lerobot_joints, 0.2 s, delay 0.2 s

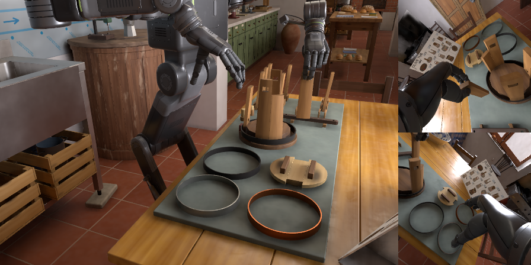R joints 84 89 -80 127 -94 56 -170, 370 -317 1092, 0 0 -100, 87 49 0, 96, tips 15 -12 123, 21 106 124, 4 106 125, -13 107 122, -28 104 102. L joints 110 45 -124 114 88 -28 10, 427 97 1033, 2 -4 -100, -51 86 -4, 9, tips 15 -35 124, 24 -58 125, 6 -59 125, -10 -42 56, -22 -42 51. Torso joints 390. Base. Camera 876 -950 1315, -61 68 -41, 75 66 -2
{"right_j1.pos": 83.6, "right_j2.pos": 89.2, "right_j3.pos": -80.0, "right_j4.pos": 127.0, "right_j5.pos": -93.9, "right_j6.pos": 56.3, "right_j7.pos": -169.6, "right_grip.pos": 100, "right_thumb_x.pos": 15.0, "right_thumb_y.pos": -12.0, "right_thumb_z.pos": 123.1, "right_index_x.pos": 21.1, "right_index_y.pos": 105.6, "right_index_z.pos": 124.2, "right_middle_x.pos": 4.0, "right_middle_y.pos": 106.3, "right_middle_z.pos": 125.3, "right_ring_x.pos": -12.5, "right_ring_y.pos": 106.7, "right_ring_z.pos": 121.6, "right_little_x.pos": -28.1, "right_little_y.pos": 104.4, "right_little_z.pos": 102.2, "left_j1.pos": 109.5, "left_j2.pos": 45.2, "left_j3.pos": -123.8, "left_j4.pos": 114.4, "left_j5.pos": 88.4, "left_j6.pos": -27.7, "left_j7.pos": 9.8, "left_grip.pos": 9, "left_thumb_x.pos": 15.1, "left_thumb_y.pos": -35.3, "left_thumb_z.pos": 123.8, "left_index_x.pos": 24.2, "left_index_y.pos": -58.4, "left_index_z.pos": 125.3, "left_middle_x.pos": 6.2, "left_middle_y.pos": -59.4, "left_middle_z.pos": 124.8, "left_ring_x.pos": -10.4, "left_ring_y.pos": -42.3, "left_ring_z.pos": 56.1, "left_little_x.pos": -22.0, "left_little_y.pos": -42.3, "left_little_z.pos": 50.8, "t1.pos": 389.6, "forward.pos": 0.0, "left.pos": 0.0, "turn_left.pos": 0.0}

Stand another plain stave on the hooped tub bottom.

{"right_j1.pos": 83.5, "right_j2.pos": 89.2, "right_j3.pos": -80.0, "right_j4.pos": 127.0, "right_j5.pos": -94.0, "right_j6.pos": 56.2, "right_j7.pos": -169.6, "right_grip.pos": 100, "right_thumb_x.pos": 14.9, "right_thumb_y.pos": -12.0, "right_thumb_z.pos": 123.1, "right_index_x.pos": 21.1, "right_index_y.pos": 105.6, "right_index_z.pos": 124.3, "right_middle_x.pos": 3.9, "right_middle_y.pos": 106.3, "right_middle_z.pos": 125.3, "right_ring_x.pos": -12.6, "right_ring_y.pos": 106.7, "right_ring_z.pos": 121.6, "right_little_x.pos": -28.2, "right_little_y.pos": 104.3, "right_little_z.pos": 102.2, "left_j1.pos": 105.1, "left_j2.pos": 36.2, "left_j3.pos": -117.9, "left_j4.pos": 115.1, "left_j5.pos": 59.1, "left_j6.pos": -39.6, "left_j7.pos": 56.0, "left_grip.pos": 0, "left_thumb_x.pos": 16.1, "left_thumb_y.pos": -48.1, "left_thumb_z.pos": 119.7, "left_index_x.pos": 22.6, "left_index_y.pos": -51.5, "left_index_z.pos": 123.0, "left_middle_x.pos": 5.5, "left_middle_y.pos": -54.3, "left_middle_z.pos": 122.8, "left_ring_x.pos": -10.6, "left_ring_y.pos": -42.5, "left_ring_z.pos": 56.0, "left_little_x.pos": -21.5, "left_little_y.pos": -41.9, "left_little_z.pos": 51.1, "t1.pos": 390.6, "forward.pos": 0.1, "left.pos": 0.1, "turn_left.pos": 0.0}
